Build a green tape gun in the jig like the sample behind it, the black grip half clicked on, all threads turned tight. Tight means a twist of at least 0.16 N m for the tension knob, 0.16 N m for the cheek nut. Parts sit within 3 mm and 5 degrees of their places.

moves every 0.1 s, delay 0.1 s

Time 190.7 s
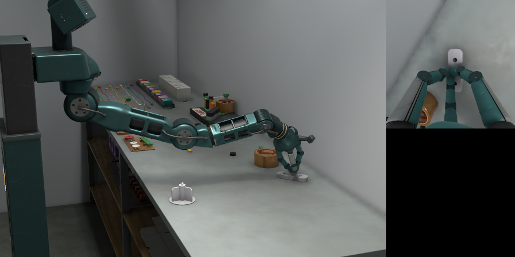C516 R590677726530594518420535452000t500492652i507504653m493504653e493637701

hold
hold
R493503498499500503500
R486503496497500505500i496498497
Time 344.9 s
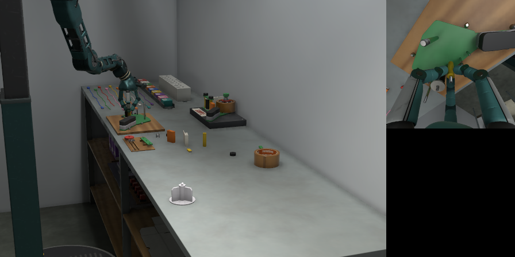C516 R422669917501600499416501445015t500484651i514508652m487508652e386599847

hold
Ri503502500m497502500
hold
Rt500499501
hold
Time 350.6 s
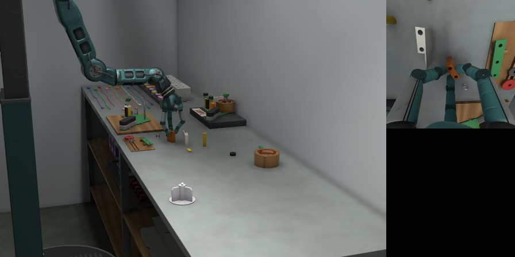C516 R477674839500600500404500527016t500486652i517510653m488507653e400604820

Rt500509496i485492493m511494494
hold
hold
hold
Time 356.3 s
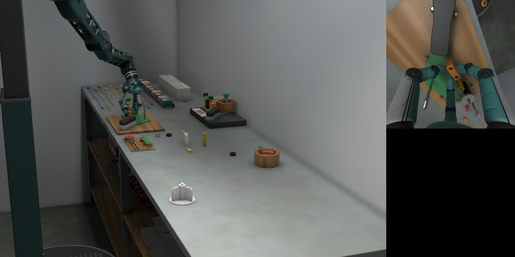C516 R426670908491600496426496567032t500475653i521512653m479512653e397581867

hold
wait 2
R501491500500501500500t500497500i502501500m498501500
R503480500501502500500
R509468500503507500500t500498500i502501500
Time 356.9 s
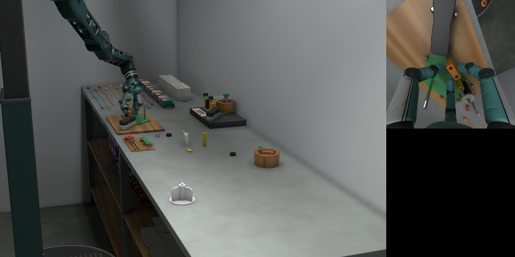C516 R426667908491600496427496568036t500474652i522513653m478513653e396584865

R516461499506514500500
R525464498509522500500
R532473496511529500500
R538482494511533500500
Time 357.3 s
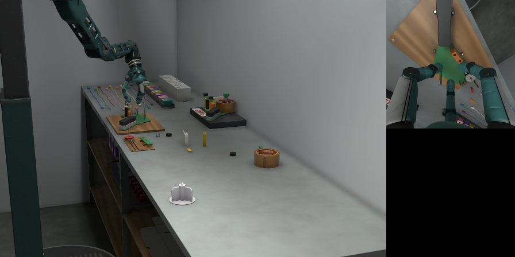C516 R434653908492599508445489583038t500472652i524514653m476514653e400588859

R540489492510534500500
R541494488510534500500
R540497485509534500500
R539499481508534500500
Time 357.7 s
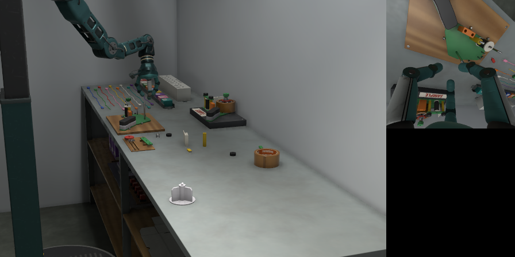C516 R451648905501597525490475596038t500472652i524514653m476514653e410587854

R539500479507535500500
R538501475506535501500
R537501472505535501500
R535501469505535502500
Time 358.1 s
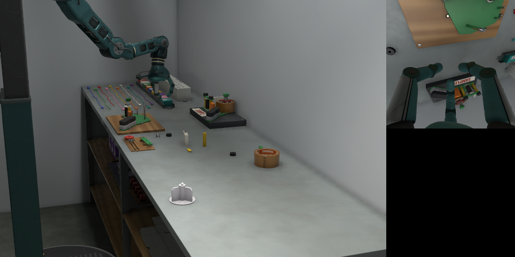C516 R467648896514594531538466586038t500472652i524514653m476514653e418585848

R533500467504535502500
R530500464503535503500
R528501461502536503500
R524501459502535504500
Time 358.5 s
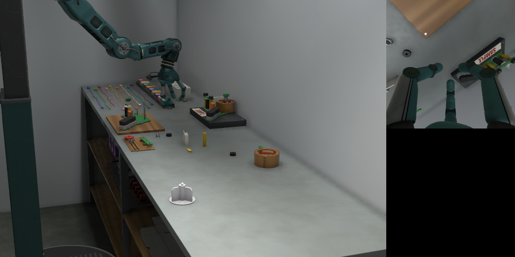C516 R481649881526593525576464554038t500472652i524514653m476514653e425584840

R522501458502535505500
R519501457502535506500
R516500457501535507500
R512500456501535508500
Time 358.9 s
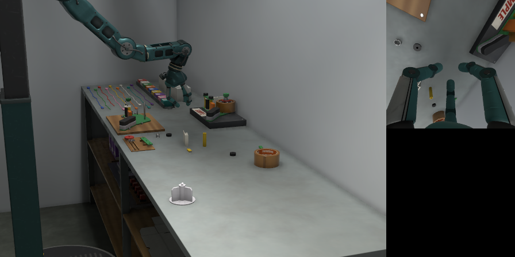C516 R490649863528595514595470508038t500472652i524514653m476514653e431583831

R508500456501534508500
R504500456501534509500
R502499456501534511500
R499498458501533512500
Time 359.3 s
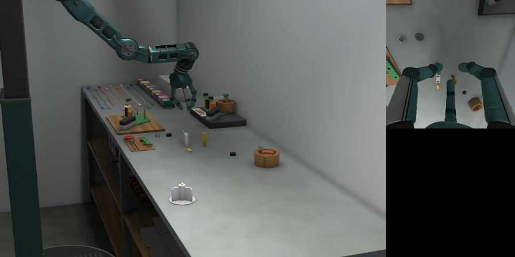C516 R493649845520598502590483460038t500472652i524514653m476514653e434583821

R497497460502532512500
R496497468502526510500
R496497476501520508500
R496498486500512505500
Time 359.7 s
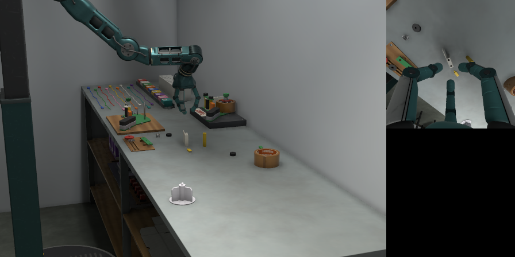C516 R492648829504600500568497426038t500472652i524514653m476514653e436582812

R498499492500507503500
R499500497
hold
R500500501500500500500
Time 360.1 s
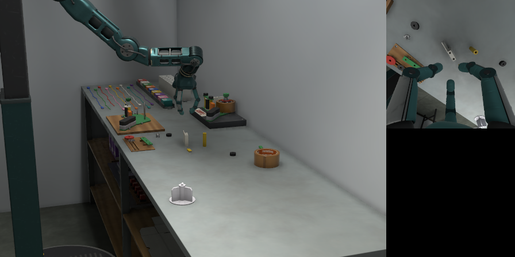C516 R491648826500600500560500420038t500472652i524514653m476514653e436582811

hold
R500500500
R500505500e500505500
R500512500e500512500
R500520500e500518500
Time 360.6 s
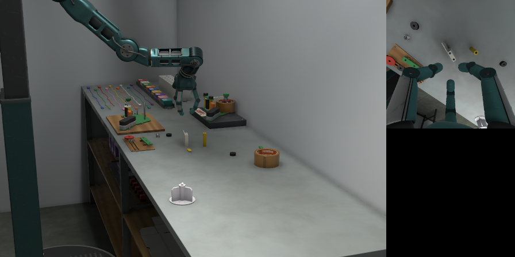C516 R491650826500600500560500420038t500472652i524514653m476514653e436584811

R500526500e501520500
R500525500e501521500
R500522500e500521500
R500520500e500520500
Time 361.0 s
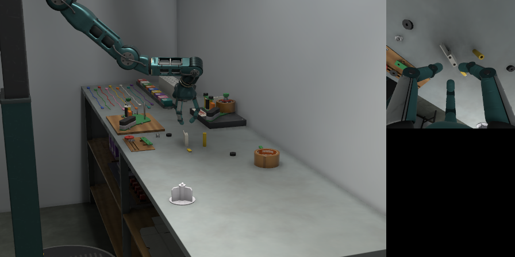C516 R491660826500600500560500420038t500472652i524514653m476514653e436592811

R500520500e500520500
R500517500e500521500
R500512500e499521500
hold
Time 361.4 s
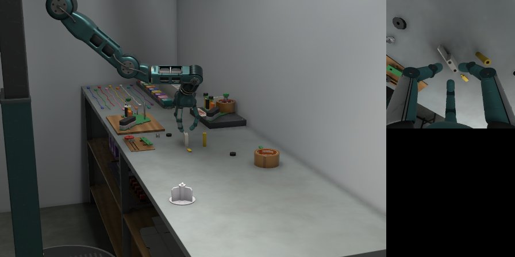C516 R491668826500600500560500420038t500472652i524514653m476514653e436601811

hold
hold
hold
hold
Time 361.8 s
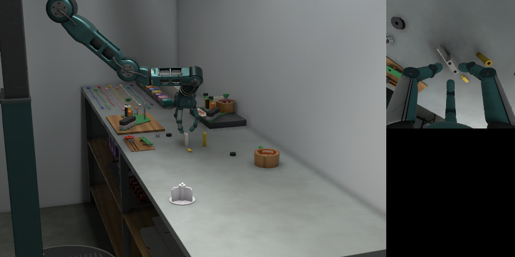C516 R491668826500600500560500420038t500472652i524514653m476514653e436602811

R500506500
R500512500
R500515500
R500513500
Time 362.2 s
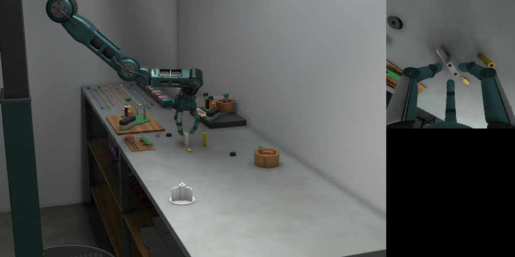C516 R491672826500600500560500420038t500472652i524514653m476514653e437601811

R500510500
R500507500
hold
hold
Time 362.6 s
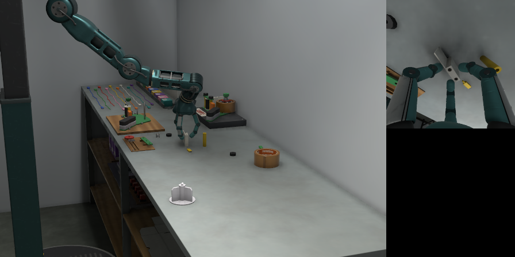C516 R491675826500600500560500420038t500472652i524514653m476514653e438600811

hold
Rt500505500i495497500m505497500
hold
Rt500505500i495497500m505497500
Rt500505500i495497500m505497500
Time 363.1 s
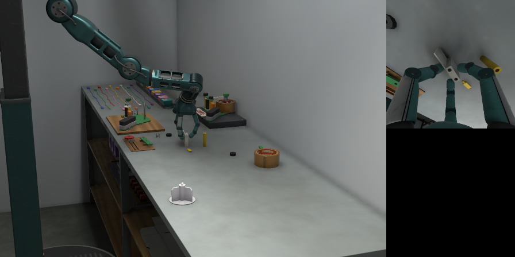C516 R491675826500600500560500420029t500477652i520511653m480511653e438600811

Rt500505500i495497500m505497500
Rt500505500i495497500m505497500
Rt500505500i499499500m503498500
Rt500506500i499500499m500500499
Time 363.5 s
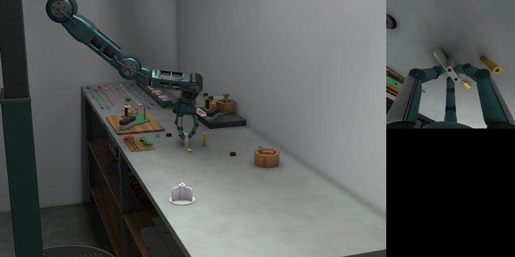C516 R491675826500600500560500420020t500482653i516510654m484509653e438600811

Rt500506500
Rt500502499i495497498m503498499
Rt500504497i489494496m508495497
Rt500508495i484491493m513492494
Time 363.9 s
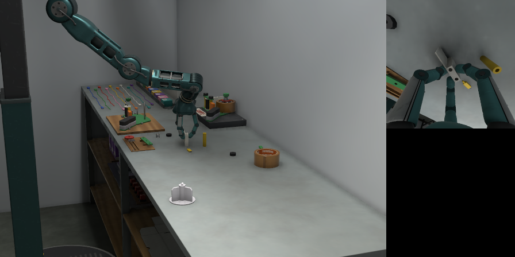C516 R491675826500600500560500420018t500485653i517510653m485508652e438600811

Rt500511494i483490491m514492492
Rm512493493
Rm512493494
hold
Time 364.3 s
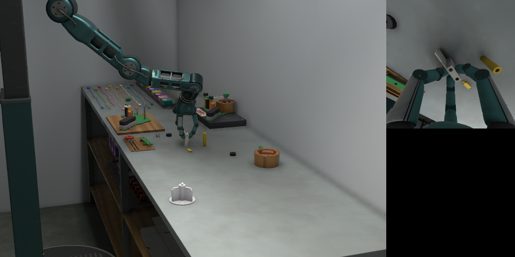C516 R491675826500600500560500420013t500488651i517510654m489506651e438600811

Rm511494494
hold
hold
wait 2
R499501500
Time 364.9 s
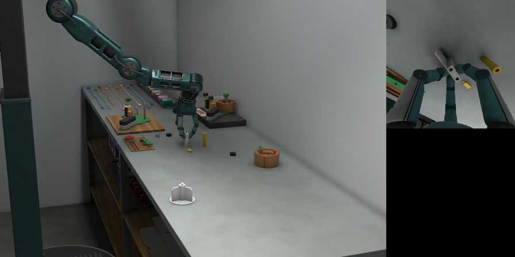C516 R491675826500600500560500420012t500488651i517510654m490506651e438600811

hold
hold
hold
R500495500
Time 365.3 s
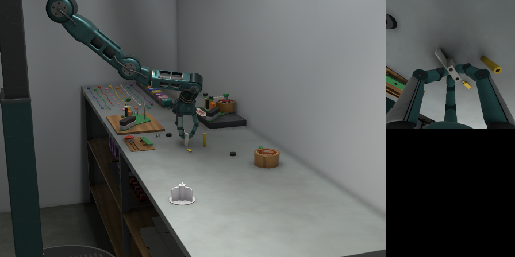C516 R491675826500600500560500420012t500488651i517510654m490506651e438600811

R500491501500499500500
R504492506501496497500
R508497513501491493500
R514499524502483488500
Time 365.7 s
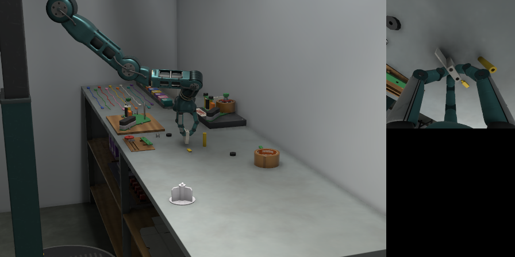C516 R492672829505600501565498424012t500489651i517510654m490506651e437601812

R518498535503476484500
R519496543504471482500
R517495547504469481500
R513494549504469481500
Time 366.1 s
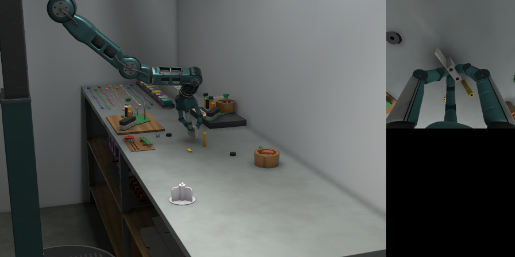C516 R500671846526596512587482454012t500489651i517510654m490506651e436601820

R509493551504468481500
R505492552504467482500
R501490553504467483500
R497490552503467483500
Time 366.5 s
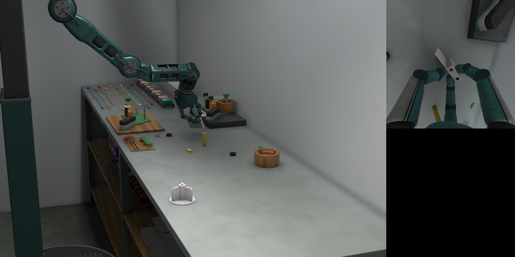C516 R503667868540585534591460495012t500489651i517510654m490506651e434601828

R493490552503467484500
R488490551503466484500
R485490550503466484500
R480491548502466485500
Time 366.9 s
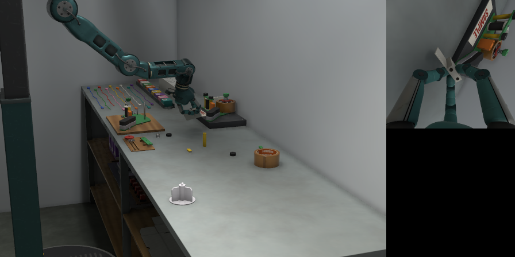C516 R498663890536574556572439534012t500489651i517510654m490506651e431601836

R477491547501466486500
R474492545501466486500
R470493542500465486500
R468494539500465486500
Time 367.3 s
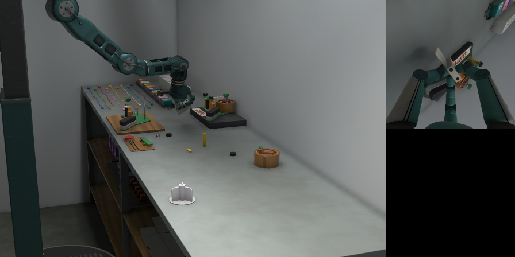C516 R487659910518568571534428560012t500489651i517510654m490506651e427601844

R466495536500466487500
R465496533499466487500
R464497530499465487500
R463498526498465487500
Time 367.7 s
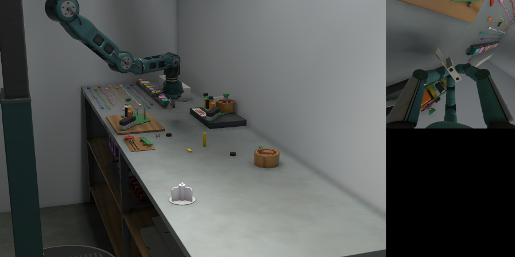C516 R471658924494567574486426566012t500489651i517510654m490506651e422600850

R463499523498466487500
R463500521497466487500
R464501518497465487500
R466501515497465486500
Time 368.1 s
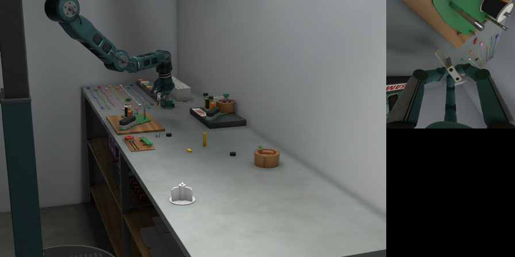C516 R455658932472573562443435551012t500489651i517510654m490506651e417600856

R467501512496466486500
R468502510495466486500
R470502509495466486500
R473502507495467486500
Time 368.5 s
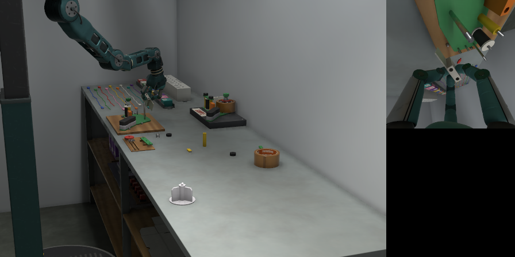C516 R441659936462583540414453517012t500489651i517510654m490506651e410600862

R476501506494467485500
R478501505494467485500
R480499505494467484500
R482498505493467484500
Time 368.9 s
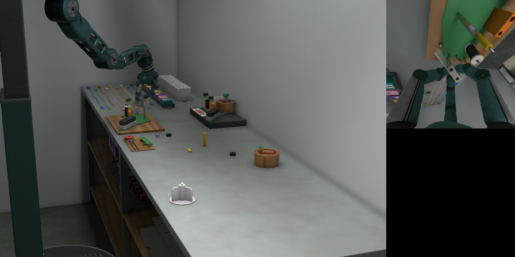C516 R432660938469594515407473476012t500489651i517510654m490506651e403600866

R484498506493468484500
R486497507493469483500
R488498507493471483500
R491503506494476486500
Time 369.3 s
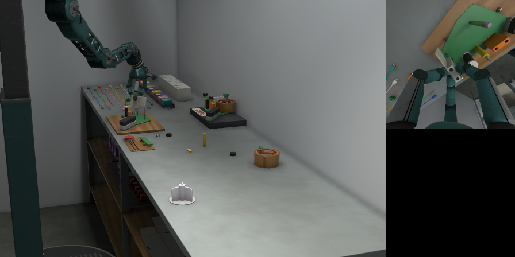C516 R427659940491599495422490438012t500489651i517510654m490506651e396600869

R495508505496483491500
R498509502498491495500
R499508501
R500506500
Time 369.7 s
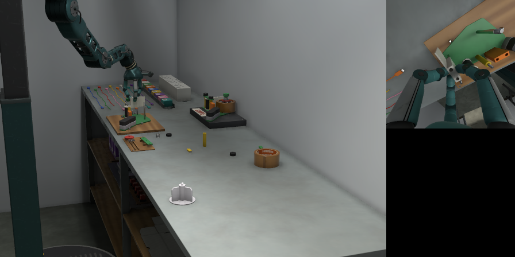C516 R425662941501600491433494426012t500489651i517510654m490506651e393600870

R500503500500500500500
hold
hold
hold
hold
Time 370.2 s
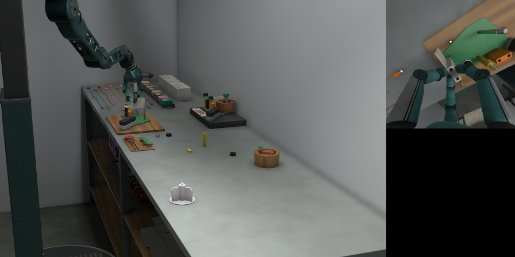C516 R425663941501600491433494426012t500489651i517510654m490506651e393599871

hold
R500501500
R500502500499500500500
R501503500
R501504500499500500500
R500504500
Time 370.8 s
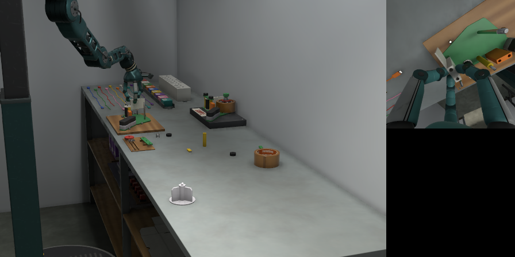C516 R426664941501599490433493426012t500489651i517510654m490506651e393598872

R500504500
R500505500
R500507500
R500510500
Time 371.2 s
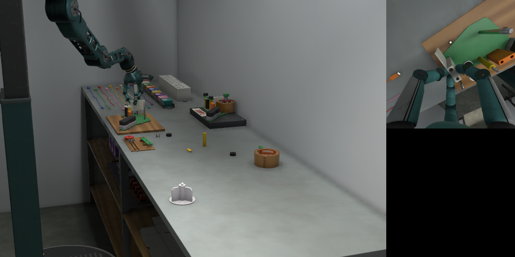C516 R426666941501599489433493427012t500489651i517510654m490506651e394598872

R500512500
R500510500
R500506500
R500503500
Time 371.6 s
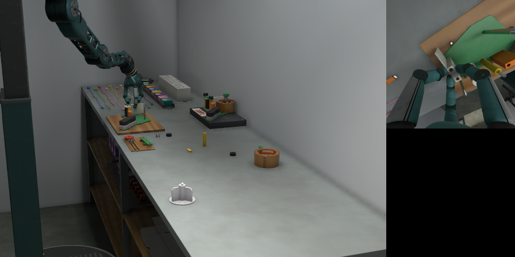C516 R426670941501599489433493426012t500489651i517510654m490506651e394596873

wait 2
Ri483490491
Rt500502498i488493493m505497496
Rt500494501i497498497m496502500
Rt500488502i503502499m489506502
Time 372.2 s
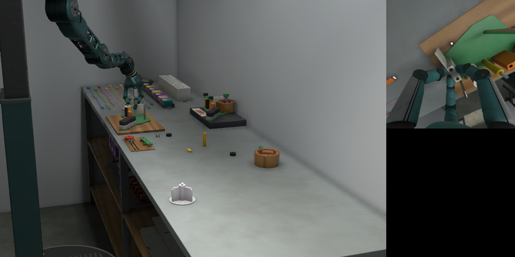C516 R426671941501599489433493426013t500488651i517510653m490506651e394596873

Rt500487502i504502499m488507502
Rt500490501i504503500m489506502
Rt500497500m496502500
Ri501501500
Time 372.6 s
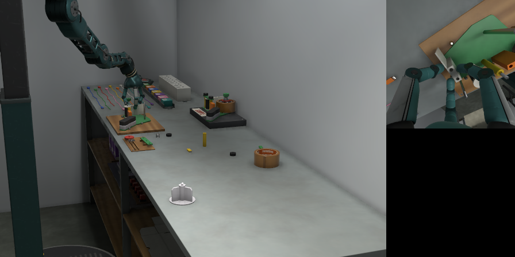C516 R426671941501599489433493426034t500474653i521512652m478513653e394596873

Rt500501500m501499500
Rt500501500
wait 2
R500490500t500499500i501501500m499501500
R500480499
R503470495500501500500
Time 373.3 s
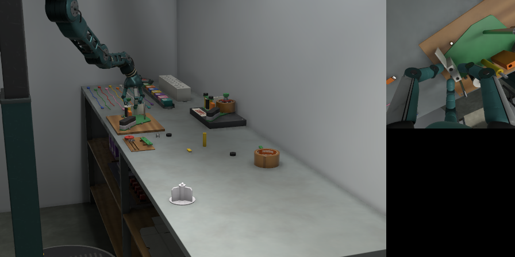C516 R426668941501599489433493427035t500475652i522513652m478513653e394598872

R507465489500503500500
R518468475500506500500
R528477461501509501500
R535488451501512501500
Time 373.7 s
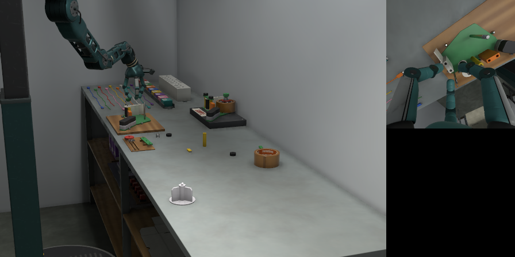C516 R431655934501600490428494431036t500474653i523513652m477513653e396605864

R538496447501513500500
R538501446500514500500
R538502446500514500500
R538503447501513499500
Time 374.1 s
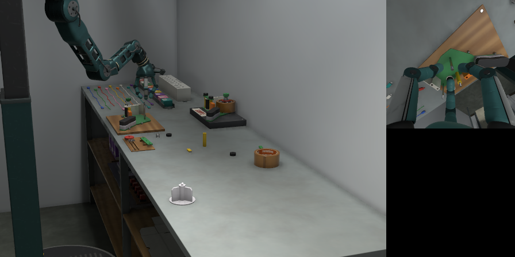C516 R446653912498600492416494446036t500474653i523513652m477513653e400613851

R538503446501513499500
R538503446501513500500
R538502447501513500500
R538503447500513499500
